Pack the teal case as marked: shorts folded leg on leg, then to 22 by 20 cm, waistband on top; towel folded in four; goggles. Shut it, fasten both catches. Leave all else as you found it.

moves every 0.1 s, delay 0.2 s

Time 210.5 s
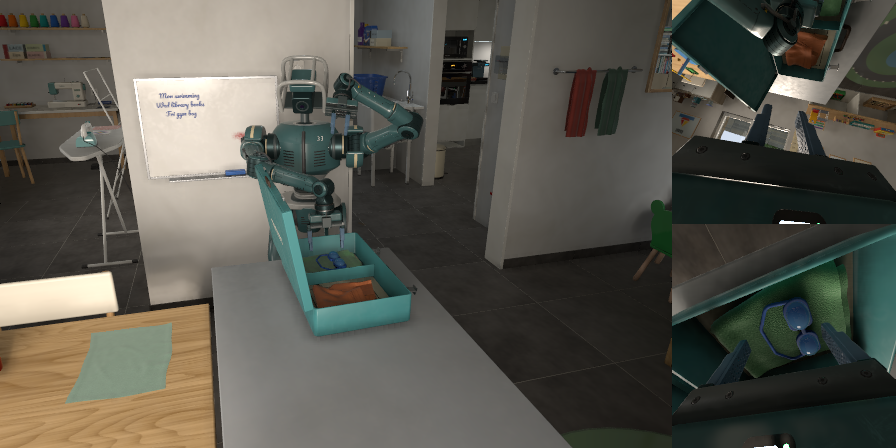C521 R490672640504599490599497516099e427610688 L502574659491567426599512498034e570576709

R485474530493499500491
R483483534493498499500
R482490534493498499500
R484495531494498500500
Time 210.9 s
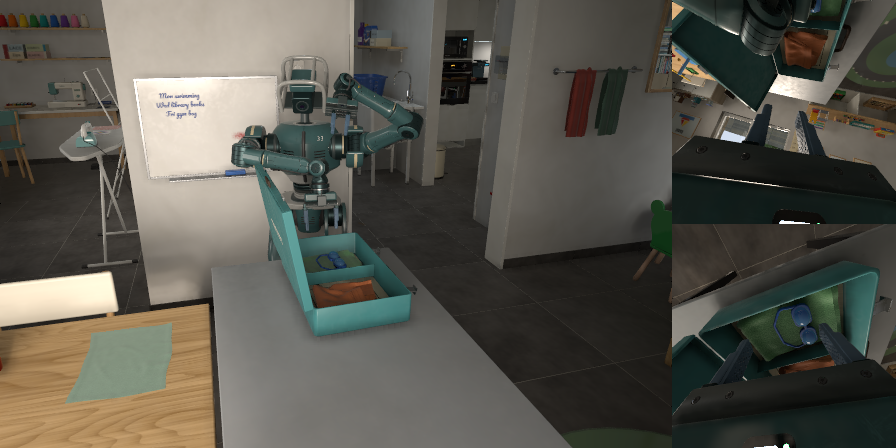C521 R484657652505598478598499518090e410597687 L502574659491567426599512498034e570576709

R487498525495499500500
R493500514
hold
hold
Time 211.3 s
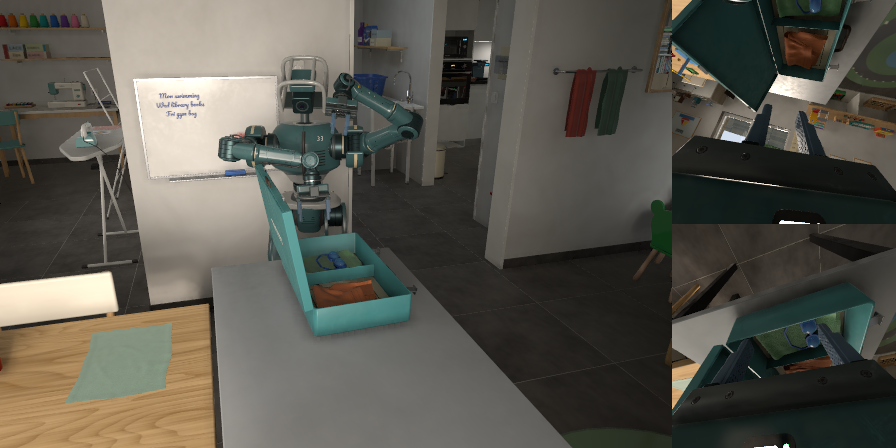C521 R479655662506595471598500520090e403593688 L502574659491567426599512498034e570576709

hold
R491500506499500500494
R481500511498500500487
R474500513497501499500
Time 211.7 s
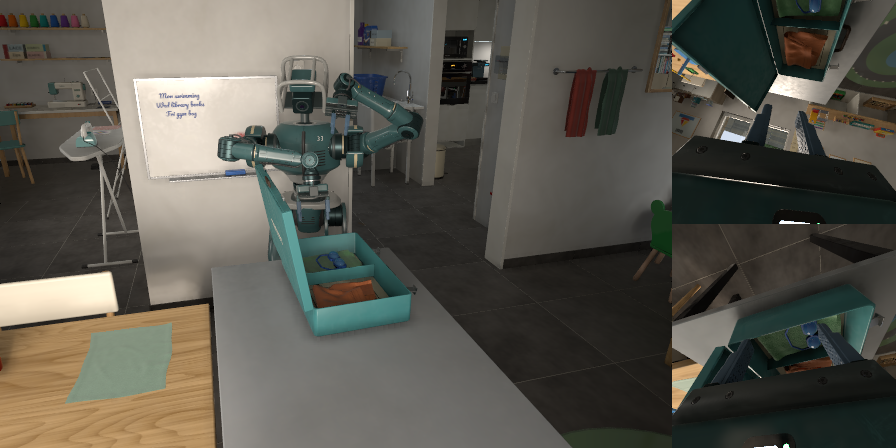C521 R479655663506596471598500519090e402593688 L502574659491567426599512498034e570576709

R472500513497501499490e472494507
R469500513497501499500
R466500512496501500489
R462501510496502500500
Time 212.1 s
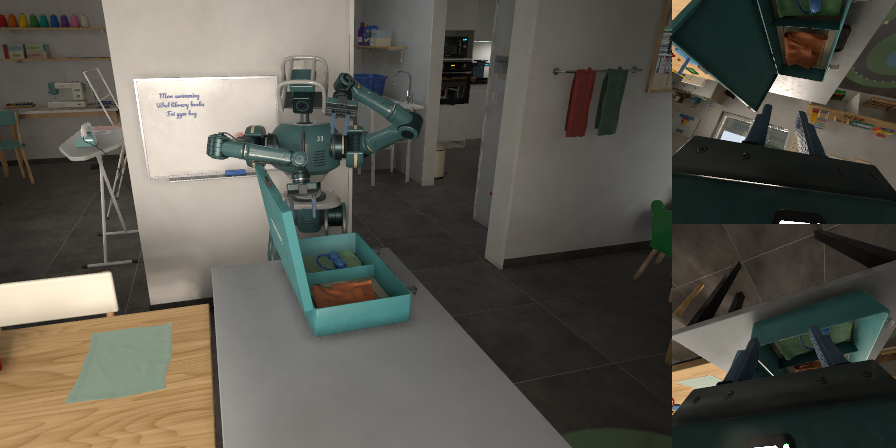C521 R468655668507594467598500519068e392592690 L502574659491567426599512498034e570576709

R458500507496502499487
R453500503496502499500
R450500501496503500486
R449500499496503500500
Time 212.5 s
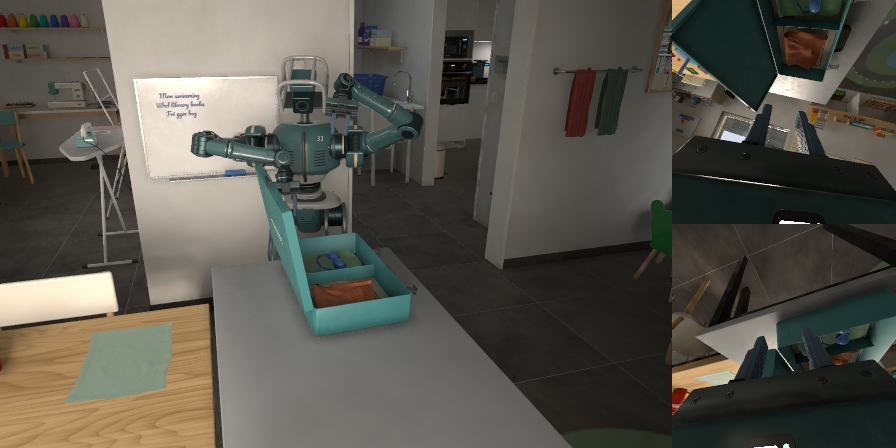C521 R451655672507592461599499516046e376591696 L502574659491567426599512498034e570576709

R450500496496503500486e456505536
R455500493496503499500e462505536
R460500491496502500488
R467500489496501500500
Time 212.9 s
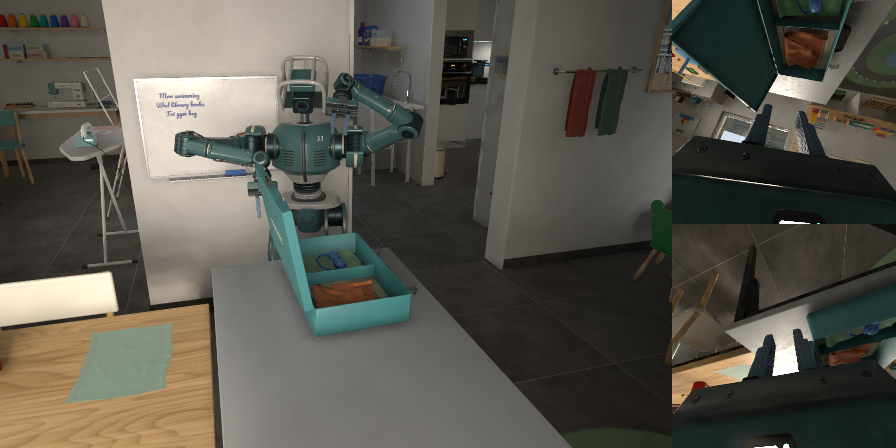C521 R429655671506589455599500512023e356593709 L502574659491567426599512498034e570576709

R472500487497501500494
R476500487497501500500
R480500487497501500492
R483500487
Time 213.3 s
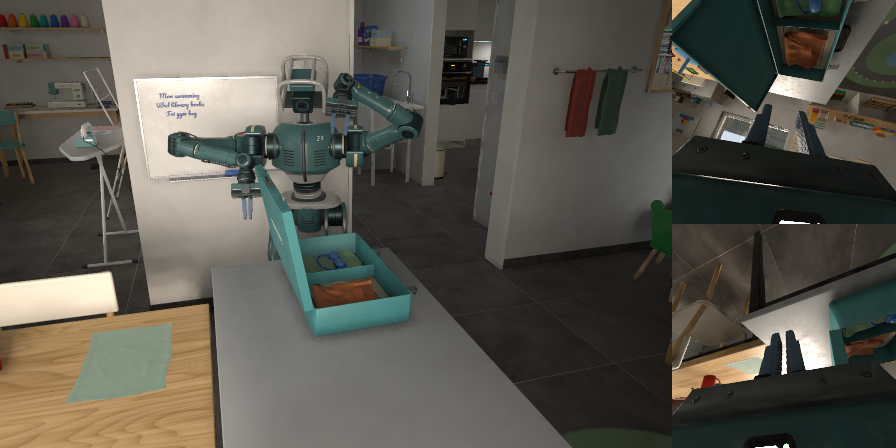C521 R414655666505586450599500510007e344597723 L502574659491567426599512498034e571576709

R486500488498500500500
R492500493
hold
hold
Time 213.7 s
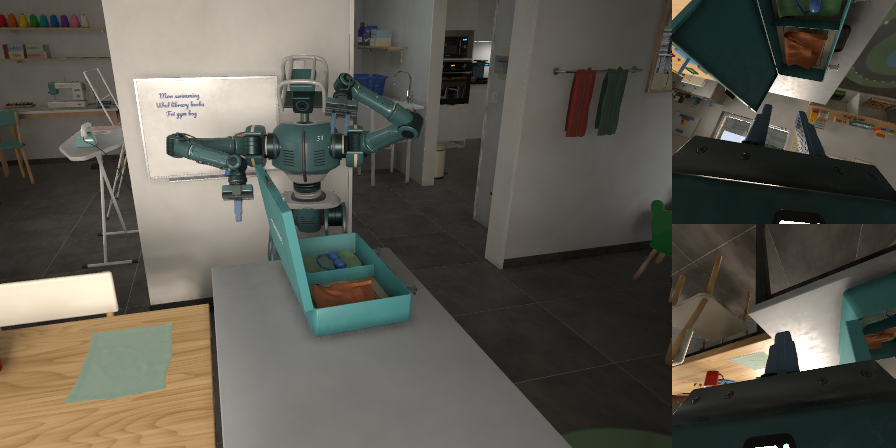C521 R409655661505585447600500510000e342598727 L502574659491567426599512498034e571576709

hold
B503500500
B513501500
B527502499
B541503499
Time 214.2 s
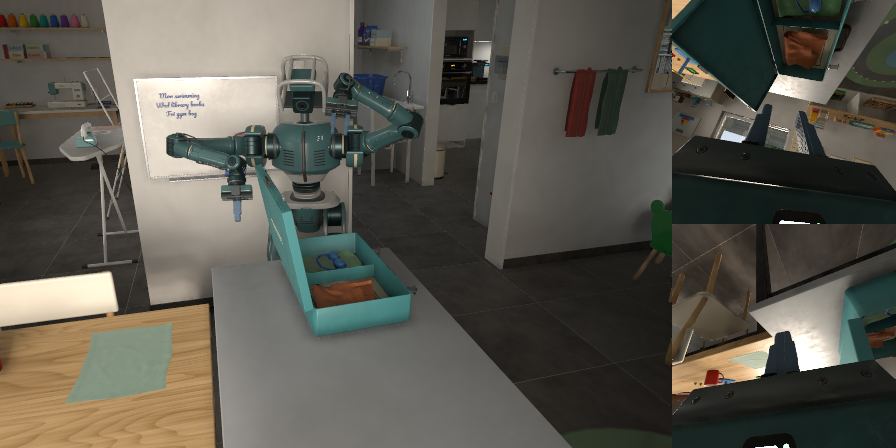C521 R408655660505585447600500510000e342599727 L502574658491566426599512498034e570576708

B552504499
B559504499
B562504498
B561504498
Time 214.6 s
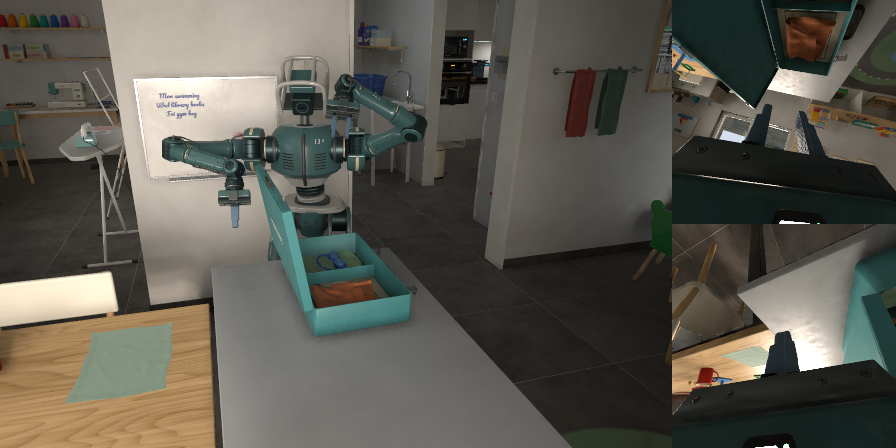C521 R409655639505585447600500509000e343599705 L503574637491566426599512498034e572576686

B556504498
B548504499
B537503499
B524502500
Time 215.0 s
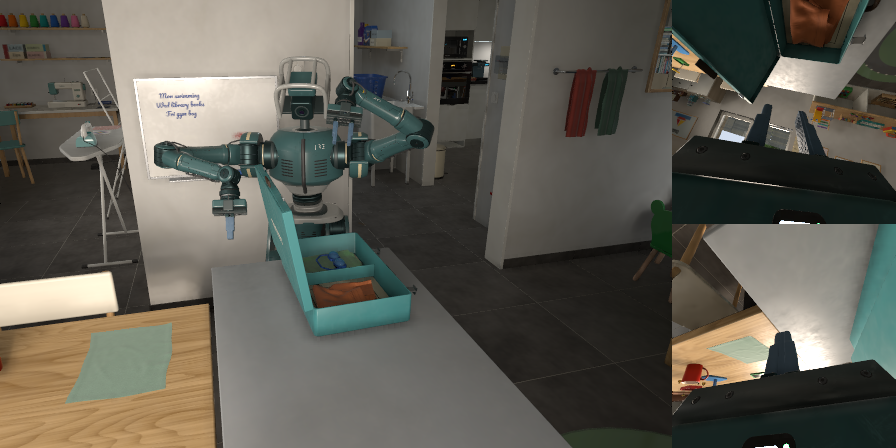C521 R410655617504585447600500509000e344599687 L503574614490567426599512498034e572576666

hold
hold
hold
L491500498502499500500 B501500500
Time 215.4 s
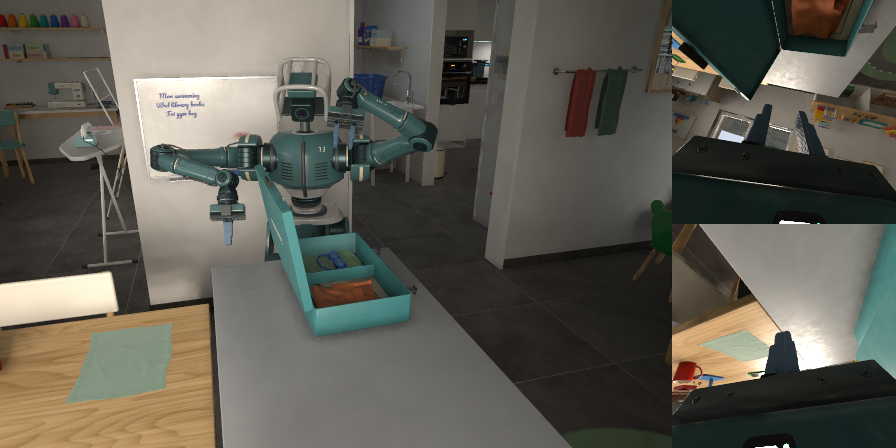C521 R411656608504585447600500509000e344599675 L504574605490567426599512498034e573576655

L481502493504498499500
L473502491505497498500e473486489
L470501492505497498500e471480493
L466501491506496499500e465479492
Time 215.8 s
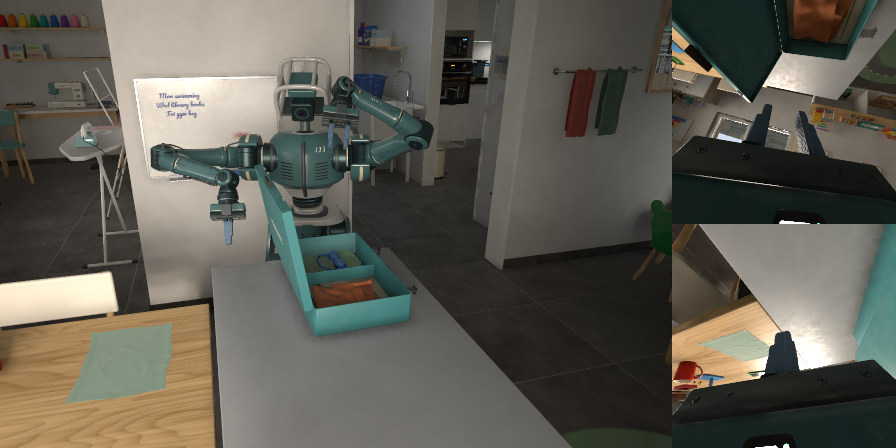C521 R411655609504585447600500509000e344599675 L497575603493570429599511501034e566572652

L462503488508495499500e457483489
L456504486509495499500e450483491
L453504486509494499500e445482495
L453504486509494499500e441487496
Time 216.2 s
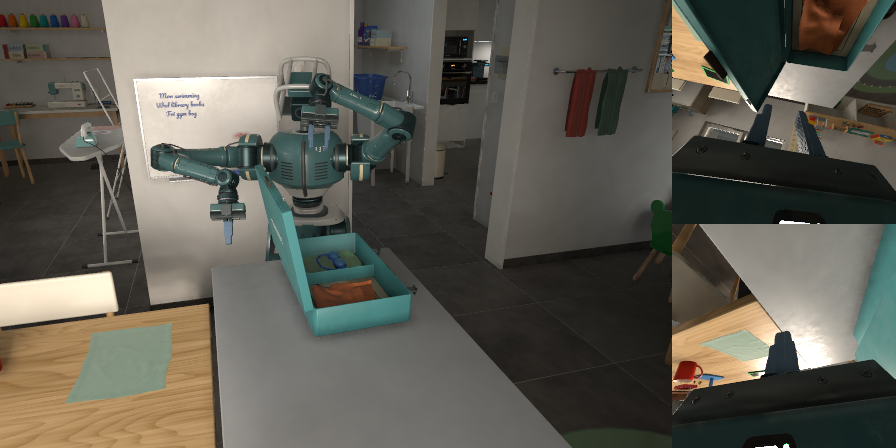C521 R411655609504585447600501509000e344599675 L484575599498577436599509507034e554566649

L454507485509494499500e439496496
L457510484508494500500e440502498
L461512485508494500500
L466512487507495500500
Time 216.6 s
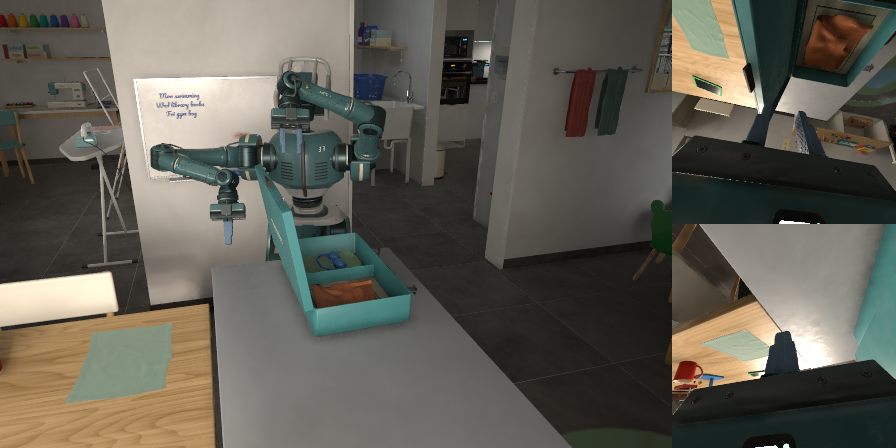C521 R411655609504585447600501509000e344599675 L464578593505585448598505517034e529561646

L471512489506496500496
L476511490505496500500
L482509492503497501500
L490504496501498501500
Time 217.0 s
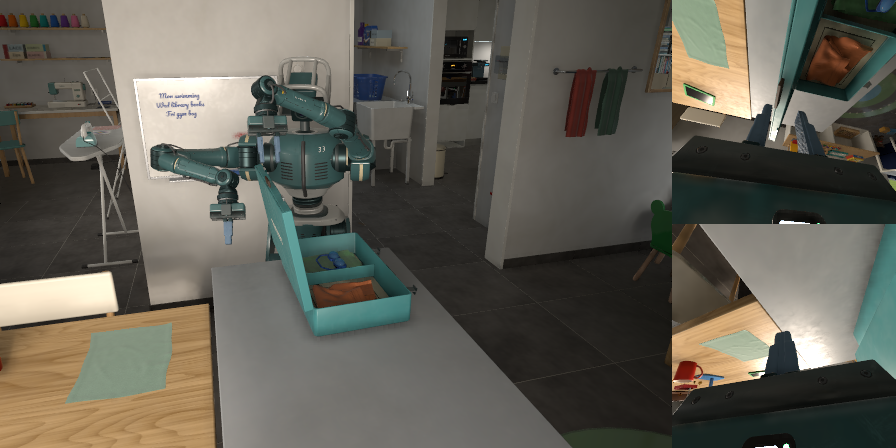C521 R411655609504585447600501509000e344599675 L449584587509591459597502526030e500566649

hold
hold
L500500499
hold
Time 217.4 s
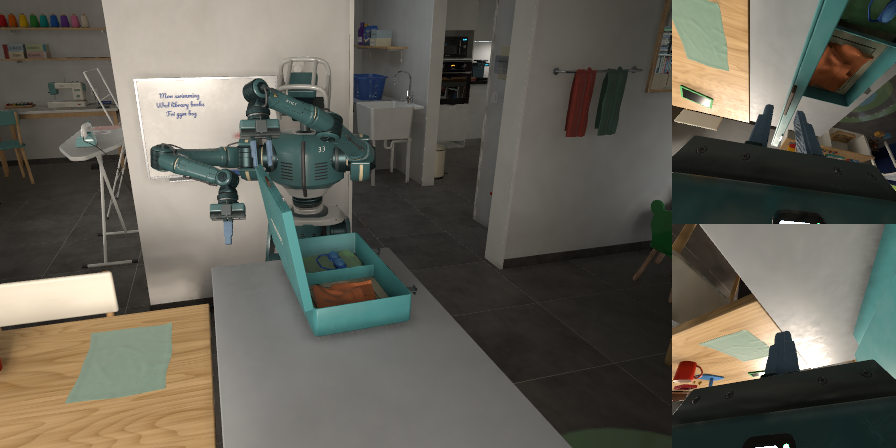C521 R411655609504585447600500509000e344599675 L446585587509591460596503528030e494567651

hold
hold
L502505500501500499500
L505510500501500498491
L507517499502500497500
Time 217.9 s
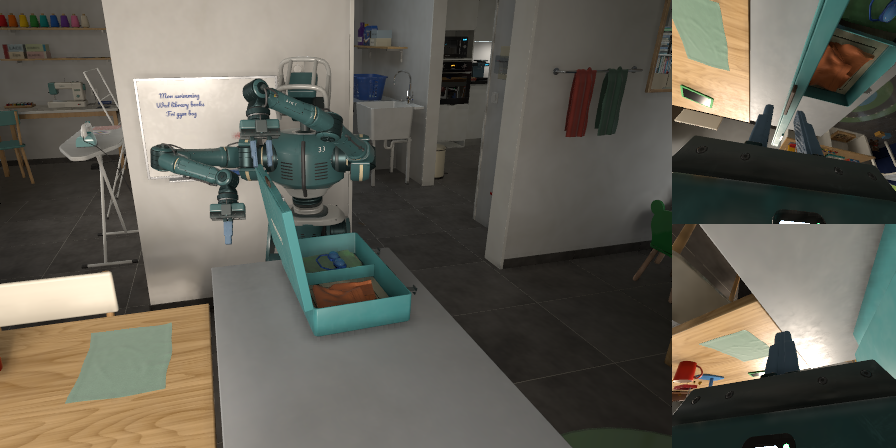C521 R411655609504585447600500509000e344599675 L446585586509591460596503528030e494567651

L507521499503500497486
L504519499504500497500
L503514499503500498500
L501507500
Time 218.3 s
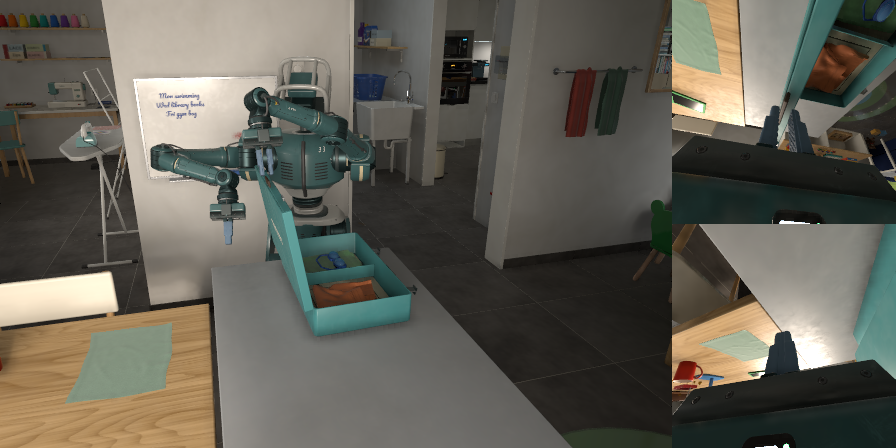C521 R411655609504585447600500509000e344599675 L449592586513592463596498528014e498570648

L501503500
hold
hold
L506499500500500501495
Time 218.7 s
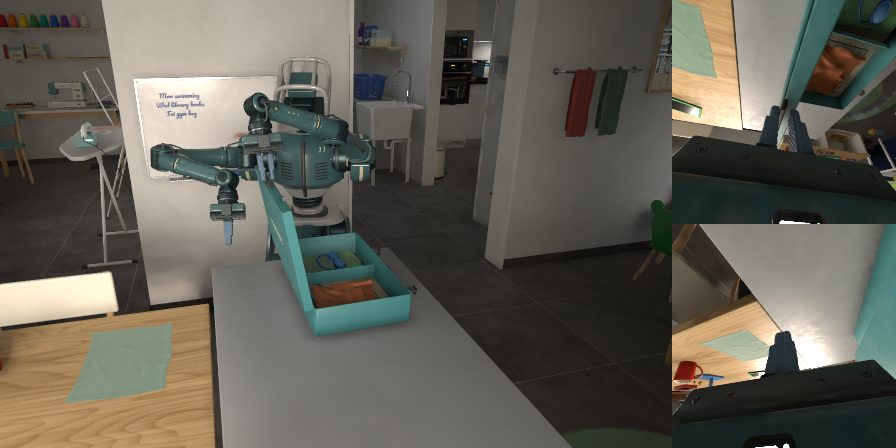C521 R411655609504585447600500509000e344599675 L449595586514592465596496528014e499571646

L513499500499500504500
L518498502499500505500e536494490
L519498504499500505500
L519497505498500505500
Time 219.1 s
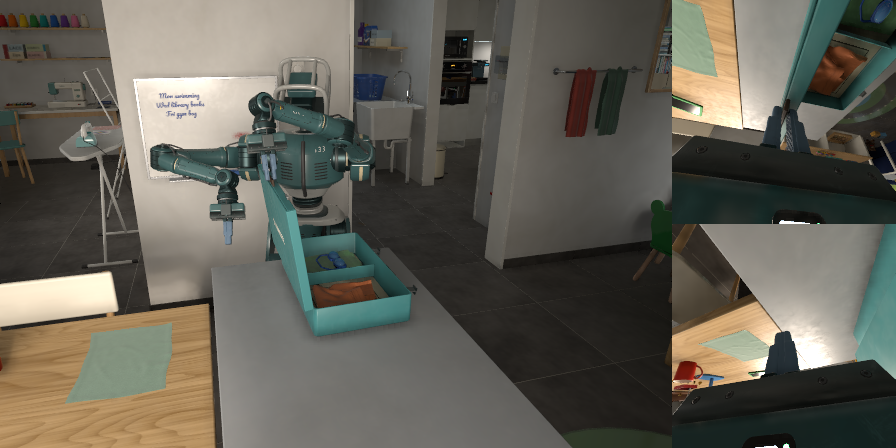C521 R411655609504585447600500509000e344599675 L453595586511593464596500528009e504571644

L520498506499500505500
L522498507499500505500
L524499507499500505500
L526500507498500506500
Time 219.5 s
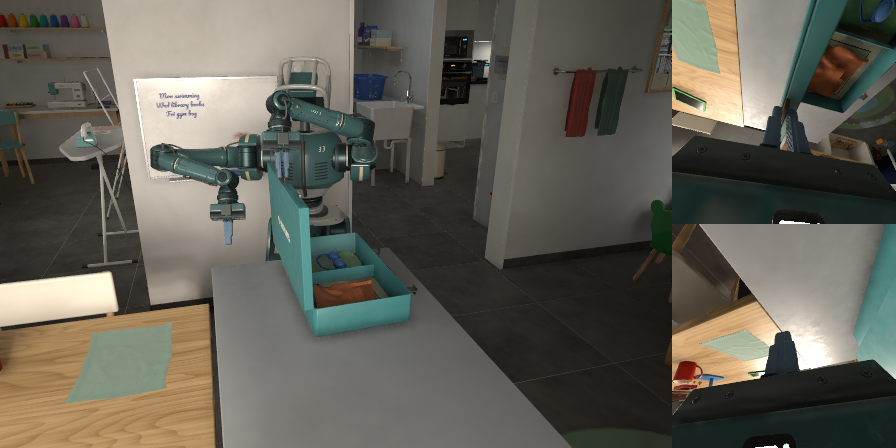C521 R411655609504585447600500509000e344599675 L461594588504592462596507527009e520570641

L527501507498500507500
L528502508498500508500e543506503
L529504508498500508500
L529505508498500508500
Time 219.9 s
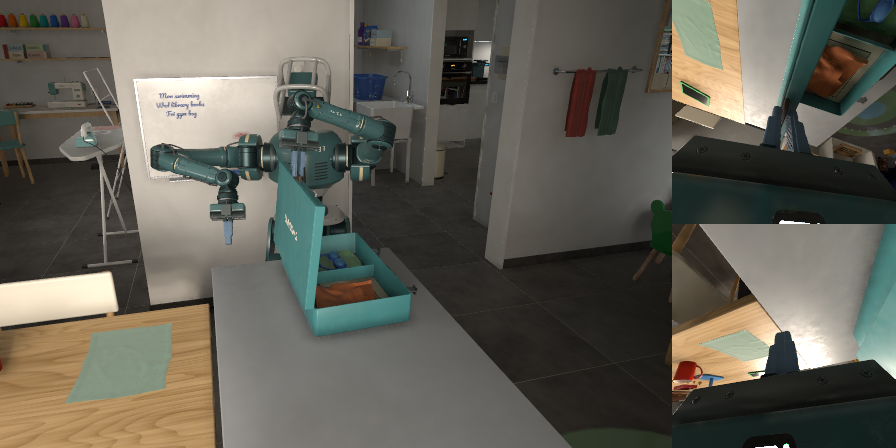C521 R411655609504585447600500509000e344599675 L472594592495591459595517527009e537572640

L528506508499500508500
L527507508499500507500
L526508508498500507500
L525509507498500507500
